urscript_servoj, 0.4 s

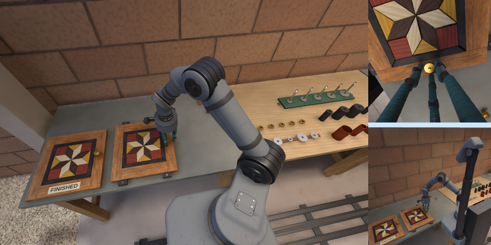R joints 40 -81 44 101 -10 40 90, 475 157 35, 0 1 -100, 87 50 1, 37. Torso joints 780. Base. Head -10 52. Camera 14 156 767, 61 -11 -79, -17 -99 0
servoj([0.6919, -1.4075, 0.7665, 1.7591, -0.1754, 0.7060, 1.5784])
rq_move(180)
set_torso([0.780])
set_base([0.000, 0.000, 0.0000])
set_head([-0.1730, 0.9080])

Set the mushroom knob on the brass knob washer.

servoj([0.6923, -1.3716, 0.7174, 1.7593, -0.1896, 0.7635, 1.4654])
rq_move(172)
set_base([0.000, 0.000, 0.0001])
set_head([-0.1754, 0.9066])
